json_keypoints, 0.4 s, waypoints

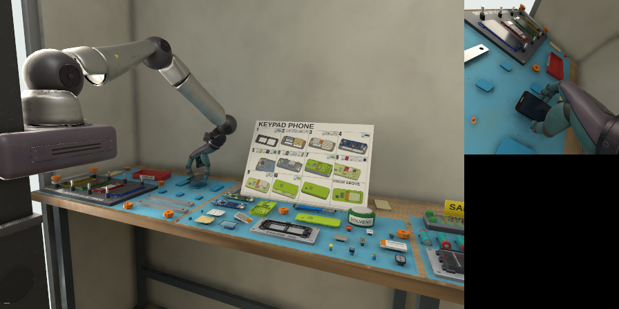R 607 -27 844, 0 0 -100, -1 100 0, 48, tips 15 16 125, 24 79 125, 6 79 125, -10 41 59, -22 40 54. Base. Camera -368 -639 1130, 89 43 -17, 44 -90 2
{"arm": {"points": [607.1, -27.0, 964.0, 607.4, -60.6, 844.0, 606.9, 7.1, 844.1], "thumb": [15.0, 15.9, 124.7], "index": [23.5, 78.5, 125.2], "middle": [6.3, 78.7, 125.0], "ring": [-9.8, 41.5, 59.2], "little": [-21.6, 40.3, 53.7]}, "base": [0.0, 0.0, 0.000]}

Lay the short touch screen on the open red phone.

{"arm": {"points": [554.6, 35.1, 1014.5, 555.4, 8.7, 894.5, 554.8, 61.4, 894.5], "thumb": [15.8, 22.1, 123.3], "index": [22.9, 74.7, 124.6], "middle": [6.3, 76.0, 124.5], "ring": [-9.9, 40.9, 59.7], "little": [-21.1, 40.3, 54.4]}, "base": [0.1, 0.3, 0.000]}
